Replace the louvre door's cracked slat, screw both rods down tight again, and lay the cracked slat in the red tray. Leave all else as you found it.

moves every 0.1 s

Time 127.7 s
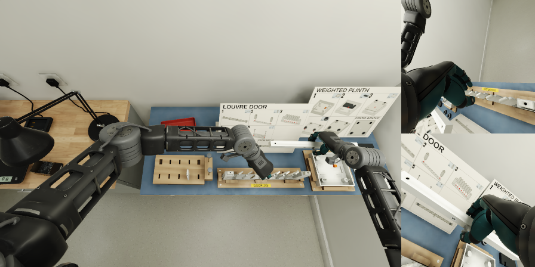C567 R622681310500600500499500600038t515519624i524573625m507573625r490543556e614614199 L557676285526595519437502577024t515472624i523434625m506433626r490460567e445611287 E516567

Rt500511498i500494499 L515527497514509483500
R500500500 L512521498511507486500
L508514498508505490500
L504507500505503495500
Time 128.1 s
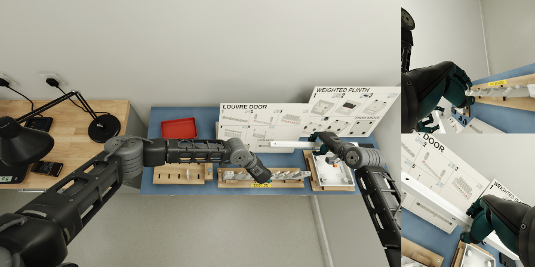C567 R622681310500600500499500600039t515519624i524573625m506573625r490543556e614614199 L563685284547583530446501584024t515472624i523434625m506433626r490460567e445619281 E516567

hold
L500500501500500500500
hold
hold
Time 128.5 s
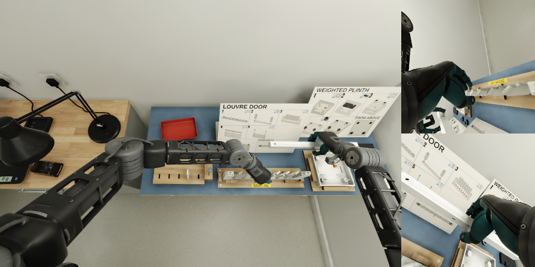C567 R622681310500600500499500600039t515519624i524573625m506573625r490543556e614614199 L564686284549582530447500585024t515472624i523434625m506433626r490460567e445619281 E516567

L500508501
L501515501
L501517500
L501515500
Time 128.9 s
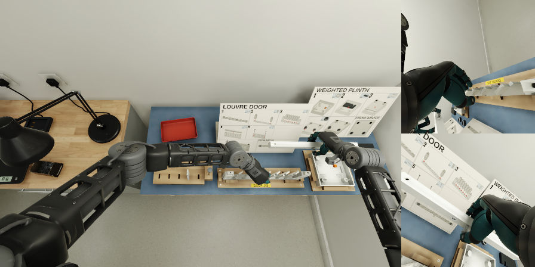C567 R622681310500600500499500600039t515519624i524573625m506573625r490543556e614614199 L564692285549582530447500585024t515472624i523434625m506433626r490460567e446621278 E516567

L500513501
L499511500
L500507500
Le502498502
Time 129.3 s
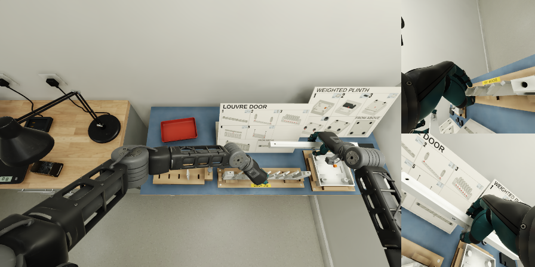C567 R622681310500600500499500600039t515519624i524573625m506573625r490543556e614614199 L564696285549582530447500585024t515472624i523434625m506433626r490460567e448623276 E516567

hold
hold
Lt501494501i498507501m498507500
Lt501490501i498509500m498511500
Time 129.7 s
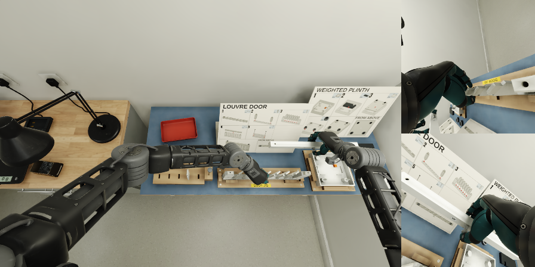C567 R622681310500600500499500600039t515519624i524573625m506573625r490543556e614614199 L564695285549582530447500585018t515470625i522436626m505437626r490460567e448622277 E516567

Li498509500
Li499506499
hold
Lt500498499
Lt499497498i500501500
Lt499496498m500501499
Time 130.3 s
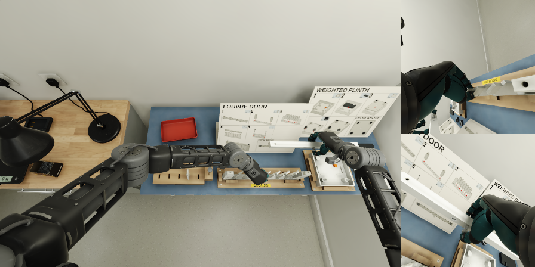C567 R622681310500600500499500600039t515519624i524573625m506573625r490543556e614614199 L564695285549582530447500585004t516463624i521444626m504444626r490460567e448622277 E516567

Lt499496498i500502500
Lt499496499i500503500
Lt499496499i500504499m500502498
Lt499496500m500503499
L500499500t499495500i499504498
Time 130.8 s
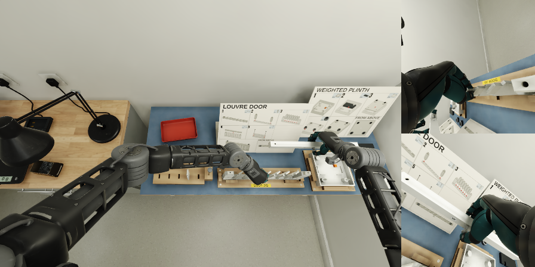C567 R622681310500600500499500600039t515519624i524573625m506573625r490543556e614614199 L564695285549582530447500585003t515463624i521445626m504444625r490460567e448622277 E516567

L500494500i499503498
L500488500
L500484500
L500484500
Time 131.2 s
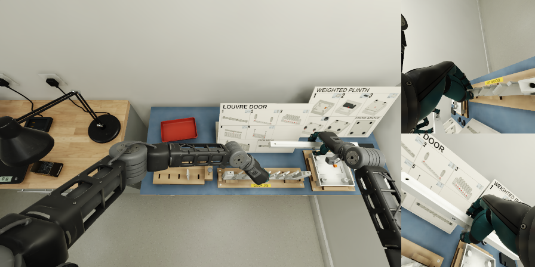C567 R622681310500600500499500600039t515519624i524573625m506573625r490543556e614614199 L564691284549582530447500585003t514462625i520445625m504444625r490460567e447621279 E516567

L500484501
L500485500
L500491500
L500497500
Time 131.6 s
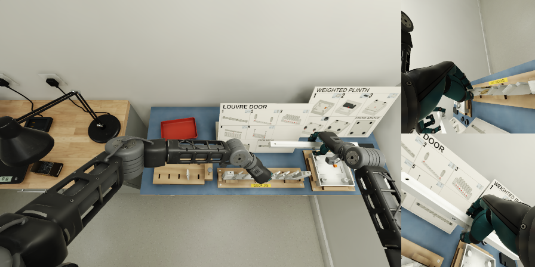C567 R622681310500600500499500600039t515519624i524573625m506573625r490543556e614614199 L564685284549582531447500585003t514462625i520445625m504444625r490460567e445618281 E516567

hold
hold
L500488501
L500474500
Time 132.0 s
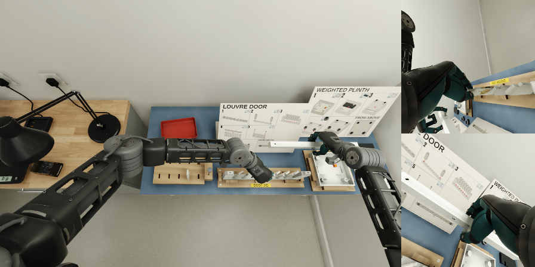C567 R622681310500600500499500600039t515519624i524573625m506573625r490543556e614614199 L564682285549582531447500585003t514462625i520445625m504444625r490460567e444618282 E516567

L500461501
L501452501e493479518
Rt501512498i499494499m500494499 L499447502499499500500e492476518
L495450504497496501500e490479515
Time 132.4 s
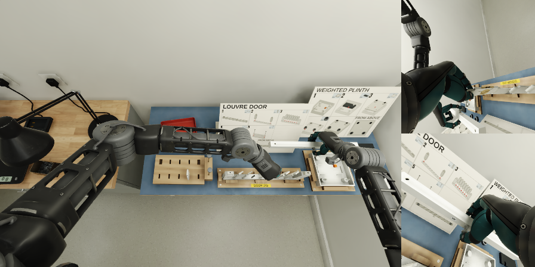C567 R622681310500600500499500600039t515519624i524573625m506573626r490543556e614614199 L563661285548582531446501584003t514462625i520445625m504444625r490460567e441610289 E516567

L487468509494489503500
L479487514491482504500
L475497517489478504500
Rt501511498i499495499m500495498 L475499517488478505500
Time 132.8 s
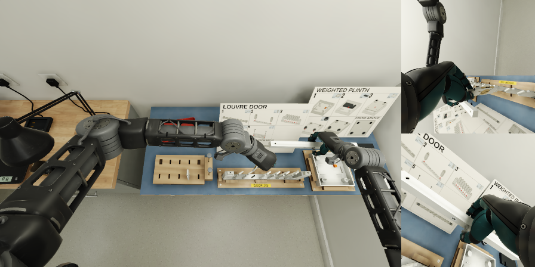C567 R622681310500600500499500600039t515519624i524573625m506573626r490543556e614614199 L554656291535589530425507566003t514462625i520445625m504444625r490460567e432606292 E516567

Rt501510498 L476499517489478505500
L476498518489478505500
Rt501512498i500494499m500494498 L475499518489478505500
Rt501515497i500493499m500493498 L475499519489479504500
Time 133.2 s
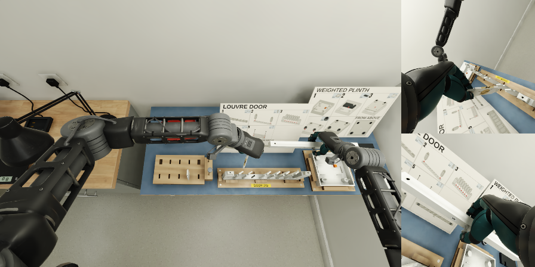C567 R622681310500600500499500600039t515519624i523573625m506572625r490543556e614614199 L544655298521595525409510540003t514462625i520445625m504444625r490460567e423607291 E516567

Rt501517497i499492499m500492498 L474499519489479505500
L474499519489478505500
Rt501516497 L474499519490478504500
Rt501514497m500493498 L474500518491478503500
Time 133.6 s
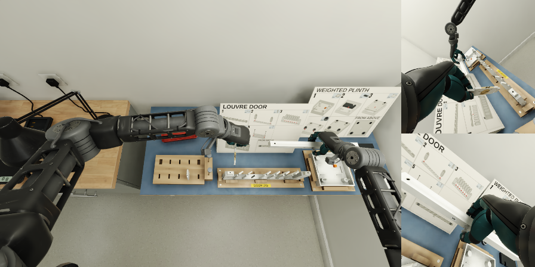C567 R622681310500600500499500600038t515520624i523573626m506573625r490543556e614614199 L530655306508599512400507504003t514462625i520445625m504444625r490460567e415607290 E516567

Rt500512498i500493499 L473501519492477502500
Rt500511498i500494498m500494498 L472502519493476501500e478499494
Ri500495499 L470503518495476499500
Rt501510499m500495499 L470504518497476498500
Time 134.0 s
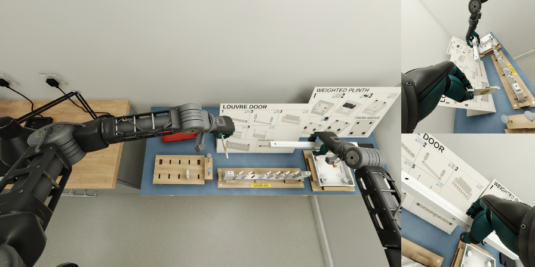C567 R622681310500600500499500600039t515519624i524573625m507573625r490543556e614614199 L518656314505600505406506468003t514462625i520445625m504444625r490460567e405607286 E516567

Rt501512498i499494499m500494498 L470505517498476496500
Rt501514498 L471506517500476495500
Rt501513498 L471507516502476495500
L471507515503476495500
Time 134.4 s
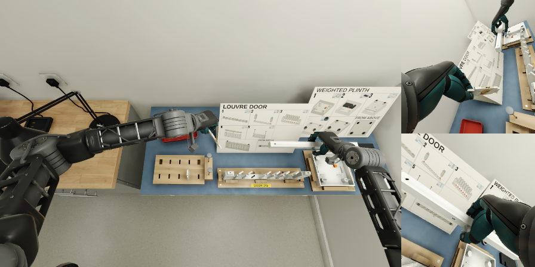C567 R622681310500600500499500600038t515519624i523573625m507573625r490543556e614614199 L505659321510599508424513437003t514462625i520445625m504444625r490460567e395611279 E516567

Rt501512498 L471507515503476494500
L471507516503476494500
L471507516503476494500
L471507515503476494500e490508483
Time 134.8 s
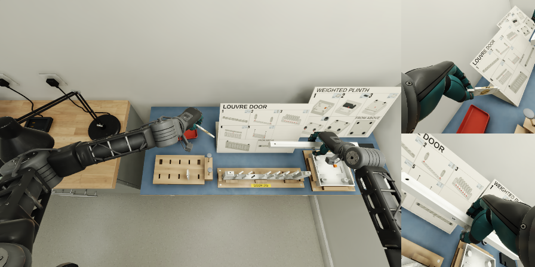C567 R622681310500600500499500600039t515519624i523573625m507573625r490543556e614614199 L493661328515597516453522415003t514462625i520445625m504444625r490460567e388615270 E516567

L471508515503476495500
L471507516503476495500
L472507515503476494500
L472508515503476494500
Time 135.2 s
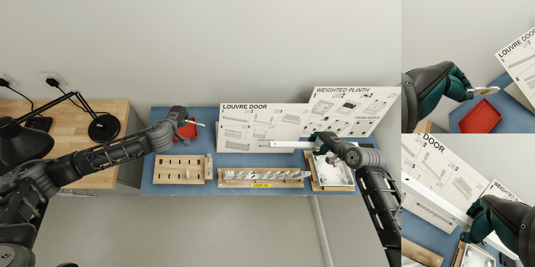C567 R622681310500600500499500600039t515519624i523573625m507573625r490543556e614614199 L480664335516595526488528405003t514462625i520445625m504444625r490460567e385619263 E516567

L471511516503476495500
L471515516503476495500e504510490
L474528512502481496500
L477542509501488497500
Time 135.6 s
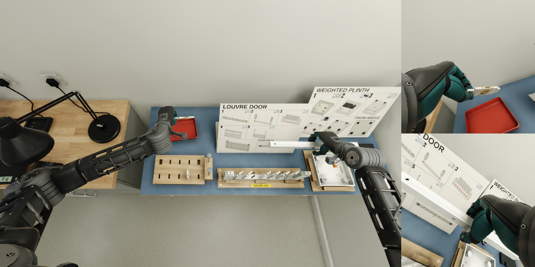C567 R622681310500600500499500600039t515519624i523573625m507573625r490543556e614614199 L468674342514593533519530407003t514462625i520445625m504444625r490460567e387623258 E516567

L482548506501494499500
L486546503
L491537501e505506496
L494526501
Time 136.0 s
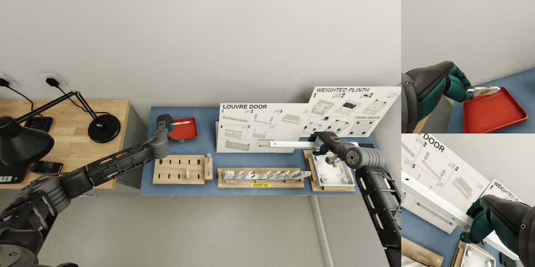C567 R622681310500600500499500600039t515519624i523573625m507573625r490543556e614614199 L463692343513593534522531408003t514462625i520445625m504444625r490460567e389627254 E516567

L497512501
hold
hold
hold
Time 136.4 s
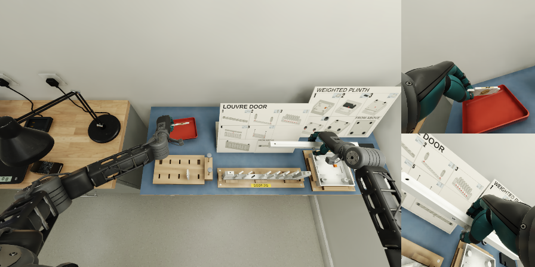C567 R622681310500600500499500600039t515519624i523573625m507573625r490543556e614614199 L462693343513593534522531408003t514462625i520445625m504444625r490460567e390628254 E516567

L500512501500499500500
L500524502500498500500
L498529501501498500500
L494528501502498500500
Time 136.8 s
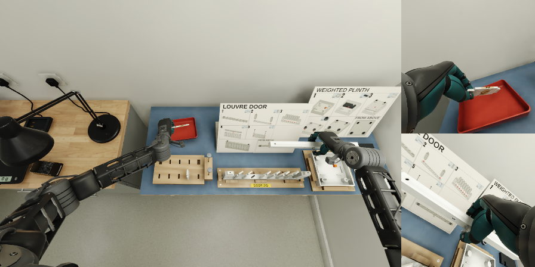C567 R622681310500600500499500600039t515519624i523573625m507573625r490543556e614614199 L461703344512593536524532408003t514462625i520445625m504444625r490460567e394631253 E516567

L490527501504499501500e508505497
L488524501505500501500
L488521502505500501500
L490521502504500501500
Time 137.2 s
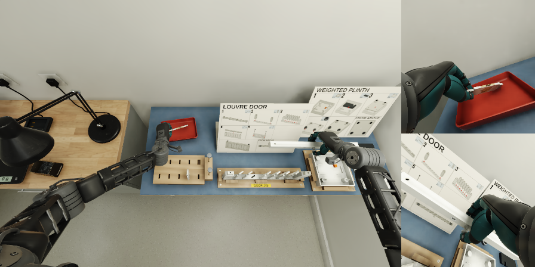C567 R622681310500600500499500600039t515519624i523573625m507573625r490543556e614614199 L457713345510590542524538411003t514463625i520445625m504445625r490460567e397633251 E516567

L493520504504500502500
L495519506504500501500
L495517506504500501500
L495515504504500501500
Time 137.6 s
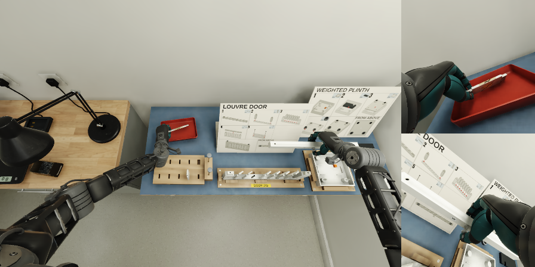C567 R622681310500600500499500600039t515519624i523573625m507573625r490543556e614614199 L454721347509588547523544413003t514463625i520445625m504445625r490460567e403636251 E516567

L497509502
hold
L500500501
hold
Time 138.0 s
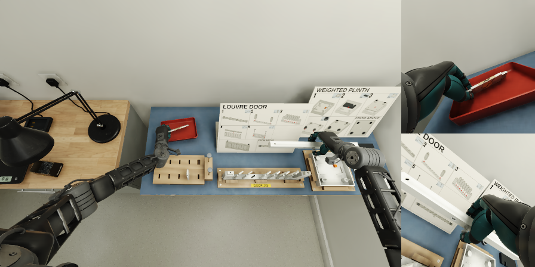C567 R622681310500600500499500600039t515519624i523573625m507573625r490543556e614614199 L454723348509587548524545414003t514463625i520445625m504445625r490460567e405636252 E516567

hold
Le503503494
Le506507487
Le509509483
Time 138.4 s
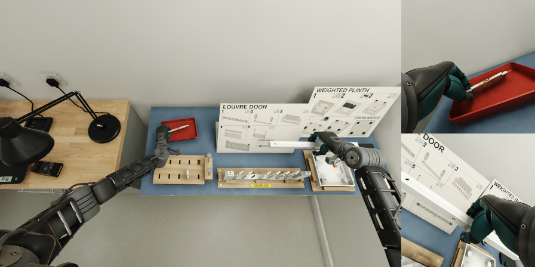C567 R622681310500600500499500600039t515519624i523573625m507573625r490543556e614614199 L454723348509587548523545414003t514463625i520445625m504445625r490460567e407638249 E516567

Ri500495499m499494499 Le511510482
Le512509482
L501500500e513508483
Le515508484
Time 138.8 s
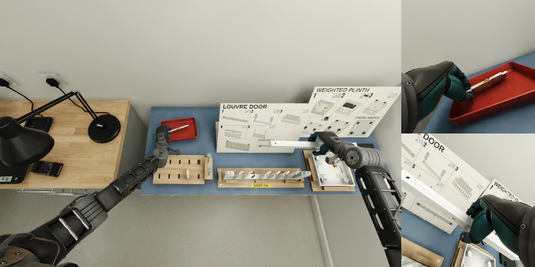C567 R622681310500600500499500600039t515519624i524573625m506573626r490543556e614614199 L454723348509587548523545414003t514463625i520445625m504445625r490460567e412642242 E516567

Le516507484
Rt500511498 Le515506486
Rt500510498m500495498
hold
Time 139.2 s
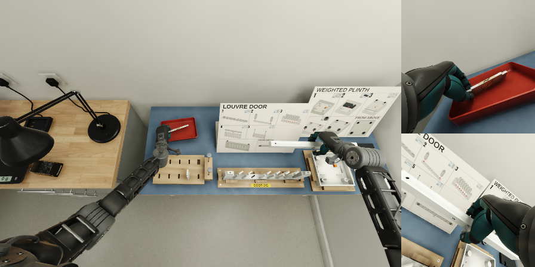C567 R622681310500600500499500600039t515519624i524573625m506573626r490543556e614614199 L454723348509587548524545414003t514463625i520445625m504445625r490460567e417644236 E516567

hold
Rt501513498m500494498
Rt501516497i500493499m500492498
Lt500499499i500500501m500499500
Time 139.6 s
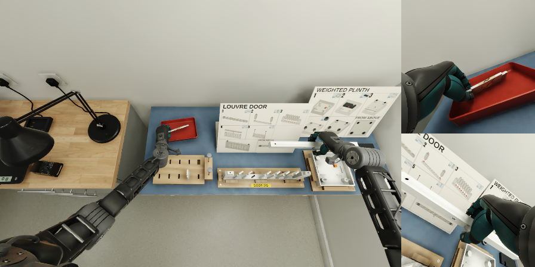C567 R622681310500600500499500600038t515519624i524573625m506573625r490543556e614614199 L454722348508587548524545414003t514463625i520445625m504445625r490460567e417644236 E516567

L500500500500501500500t500500499i500500501m500499500
Rt501515498 Lt500501500i500499500m500499500
Rt501514498i499494499m499493498 Lt500503500i500497499m500497500
Rt501513498 L498499499500499500500t500508500i500493499m500493500
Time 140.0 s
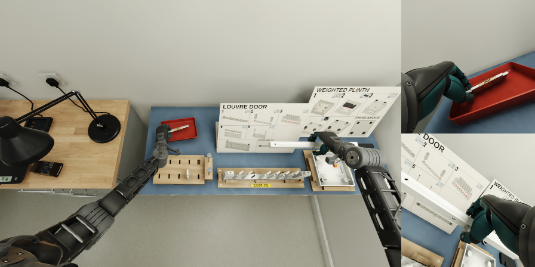C567 R622681310500600500499500600038t515519625i524573625m506573625r490543556e614614199 L454722348509587548523545414008t514465625i520443625m504443625r490460567e417644236 E516567

Rt501511498i499495499m499494498 L493494498t501511499i501488500m501491500
Rt501509498i500496499m500495498 L489486497t501507499i502493500
Rm500495499 L491476498i502497500m502496500
L496468498500502501500i502500500
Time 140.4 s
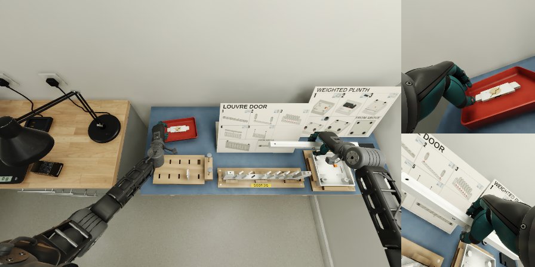C567 R622681310500600500499500600039t515519624i524573625m506573625r490543556e614614199 L450715347508587548523545414024t515473624i522434625m505435625r490460567e412644232 E516567

Rt501513498i499494499m500494499 L503462493498507502500t500499500m501499500
Rt501517497i499492499m500492498 L509463486497512504500
L514472480495517505500
Rt501516497 L517482476494521506500e457479510
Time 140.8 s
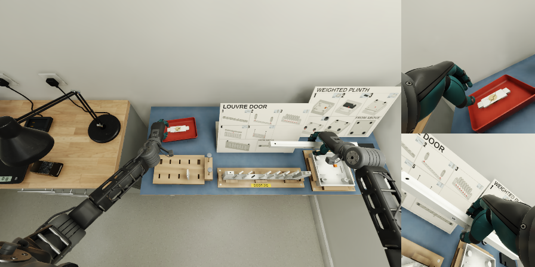C567 R622681310500600500499500600038t515520624i524573626m506573626r490543556e614614199 L454702341511590543507542410024t515473624i523434625m506434625r490460567e399640229 E516567

Rt501514498i499493499 L518486475494523507500e457475517
Rt501512498i499494499m499493498 L517487475494523507500e462474522
Rt501511498m499494498 L518487475494522507500e466472526
Rt501509498i500495499m500495498 L518486475493522507500e471470529
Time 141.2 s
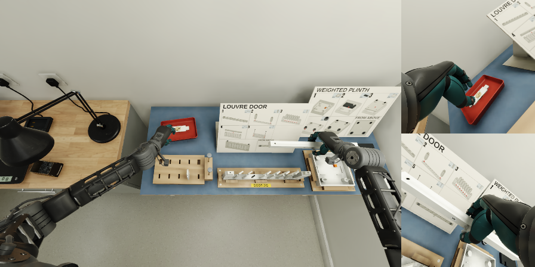C567 R622681310500600500499500600039t515519624i524573626m506573626r490543556e614614199 L463696328513595529468532411024t515473624i523434625m506434625r490460567e382629237 E516567

Rt501509499i500496499 L518486476493523507500e476470531
L518487476493523506500e481471532
Rt500513498i499495499m500494499 L517487476493522506500e486472532
Rt500515497i499494499m499493498 L517486476494522507500e492473531
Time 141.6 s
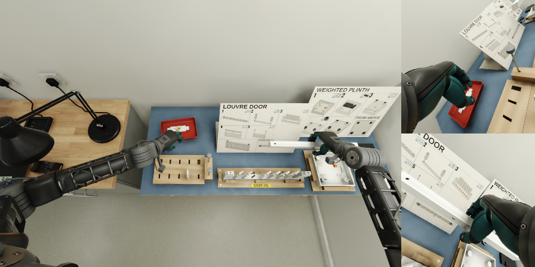C567 R622681310500600500499500600039t515519624i524573625m506573625r490543556e614614199 L470690316511598515437519424024t515473624i523434625m506434625r490460567e374617250 E516567

Rt500514497 L518486476494522507500
Rt501513498 L518487476494522507500
Rt501512498m500494498 L518487475494522507500
L517489475497522507500
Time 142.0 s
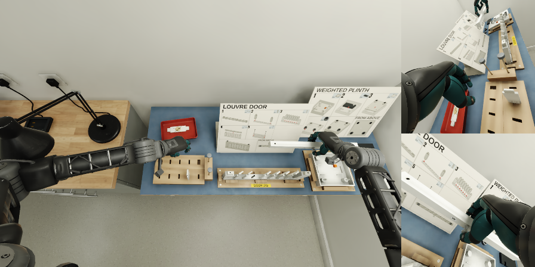C567 R622681310500600500499500600038t515519624i524573625m506573625r490543556e614614199 L478685304503600505415505448024t515473624i523434625m506434625r490460567e374609261 E516567

L515494475504521507500
L511499475510519507500
L507504477515516506500
L504506479518514504500
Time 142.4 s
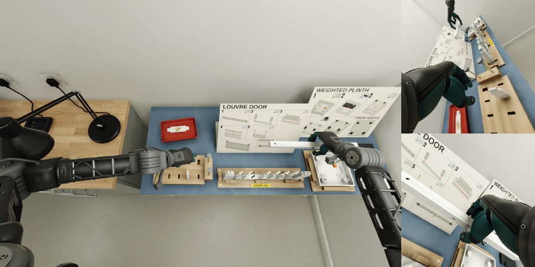C567 R622681310500600500499500600039t515519624i524573625m506573625r490543556e614614199 L482685295497597522404503473024t515473624i523434625m506434625r490460567e375609262 E516567

L503507478519514504500
L503507478519514504500
L503507480518513504500
L502507482516512503500
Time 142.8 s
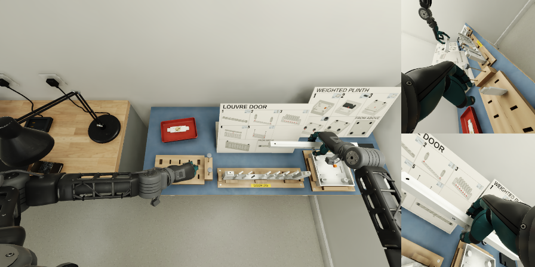C567 R622681310500600500499500600039t515519624i524573625m506573625r490543556e614614199 L483687287498587548400502494024t515473624i523434625m506434625r490460567e375613256 E516567

L501506487513509502500
L501504492508506502500
L501501496504503501500
L500500500
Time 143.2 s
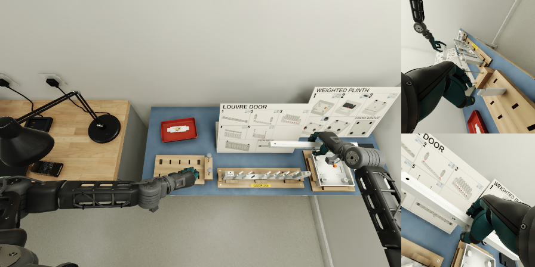C567 R622681310500600500499500600039t515519624i524573625m506573625r490543556e614614199 L483688284501582558400500502024t515473624i523434625m506434625r490460567e374616252 E516567

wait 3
L500500500
hold
hold
L500508500500499500500
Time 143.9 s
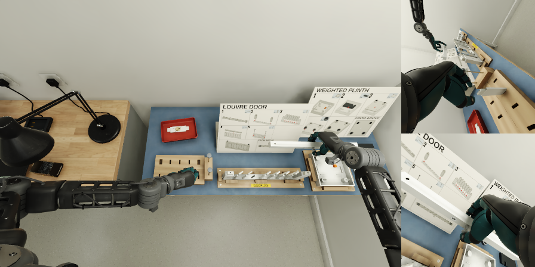C567 R622681310500600500499500600039t515519624i524573625m506573625r490543556e614614199 L483688284501582558400500501024t515473624i523434625m506434625r490460567e374615252 E516567

L500515500
L501517500500499500500
L501515501
L500513501
